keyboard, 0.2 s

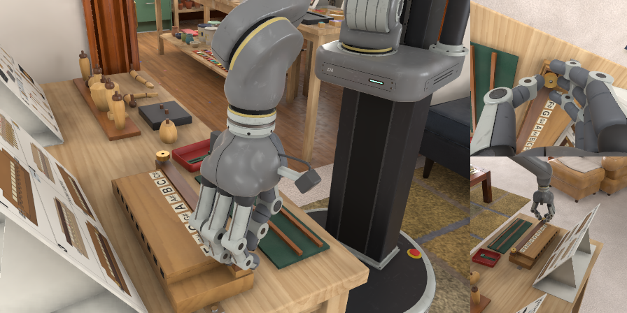R 14 399 477, -5 100 -5, -69 -7 -72, 20, tips 0 -19 174, 30 10 174, 0 25 178, -30 12 175. Camera 476, 1 48 88, 100 -1 0

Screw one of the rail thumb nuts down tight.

> d1 s1 e16 x15 middle 0 -2 -1
